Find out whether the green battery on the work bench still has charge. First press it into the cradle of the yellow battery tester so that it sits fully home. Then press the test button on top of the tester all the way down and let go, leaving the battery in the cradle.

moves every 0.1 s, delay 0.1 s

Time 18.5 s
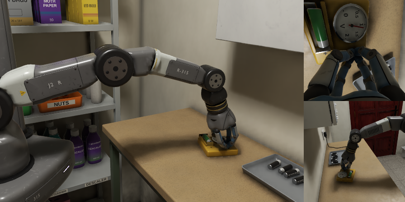C519 R560600442534593512577480440000t500496623i507500623m500506623r493500622e477534411

R495472498t500445505i549500505m500553505r450500506
R491462496t500440500i564500499m500561501r436500499
R486458495t500457496m500551495
R480459493t500476493
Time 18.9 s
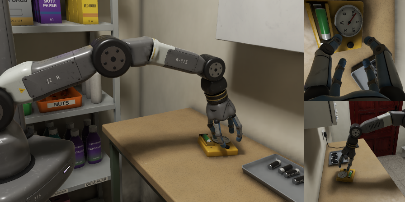C519 R558590441534593512577480440082t500450630i545500630m500545630r455500630e475526410

R478465492
R478473492
R483482494
Rt500501500
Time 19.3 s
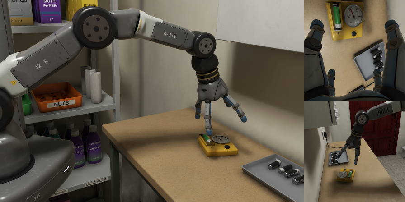C519 R550576438534593512577480440126t500427623i572500624m500572623r428500623e467510408

Rt500501500
R499499499
hold
hold
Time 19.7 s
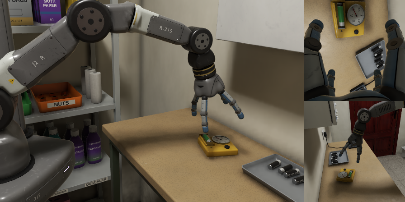C519 R548574438533593512577480440126t500428623i572500623m500573623r428500623e465508407

hold
hold
hold
hold
